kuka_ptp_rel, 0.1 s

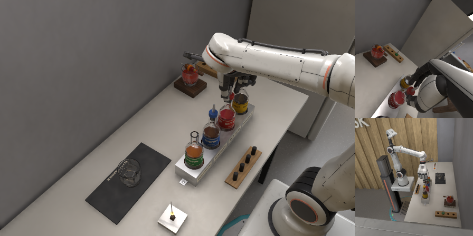R joints 9 -15 122 -64 81 65, 432 -195 231, -2 -3 -100, 9 -100 3, 31, tips 21 39 176, 34 91 178, 9 92 177, -15 59 82, -31 58 74. Torso joints 409. Base. Camera 118 483 916, 42 -52 -74, -79 -61 -3

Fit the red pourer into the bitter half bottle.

PTP_REL {A1 0.10, A2 -0.30, A3 -1.59, A4 -0.23, A5 1.76, A6 -2.03}
GRIP(35.1)
SET_thumb({thumb_x -0.1, thumb_y 1.2, thumb_z 0.0})
SET_middle({middle_x 0.0, middle_y -0.2, middle_z 1.0})
SET_ring({ring_x 0.1, ring_y -0.9, ring_z 3.1})
SET_little({little_x 0.6, little_y -0.4, little_z 1.8})
